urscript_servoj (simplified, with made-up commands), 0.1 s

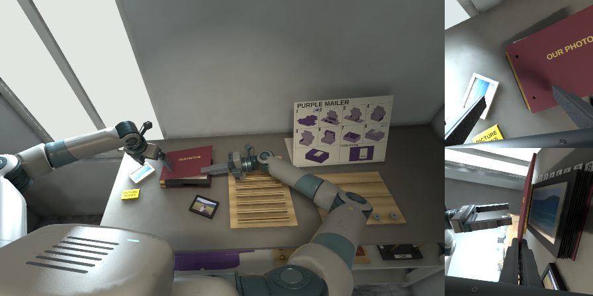R joints 47 45 -64 89 141 -43 3, 630 -89 107, 13 97 -20, -4 -20 -98, 3. L joints 90 30 -99 94 79 -70 -136, 694 116 113, 23 -10 -97, -39 -92 0, 128. Torso joints 732. Base. Camera 19 -142 907, 67 -3 -74, -12 -99 -6
right: servoj([0.8169, 0.7939, -1.1085, 1.5612, 2.4617, -0.7558, 0.0532])
right: rq_move(249)
left: servoj([1.5704, 0.5255, -1.7346, 1.6449, 1.3819, -1.2197, -2.3808])
left: rq_move(1)
set_torso([0.732])
set_base([0.000, 0.000, 0.0000])

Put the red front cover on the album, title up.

right: servoj([0.8083, 0.7742, -1.1065, 1.5517, 2.4560, -0.7457, 0.0460])
right: rq_move(254)
left: rq_move(0)
set_base([0.000, 0.000, 0.0002])
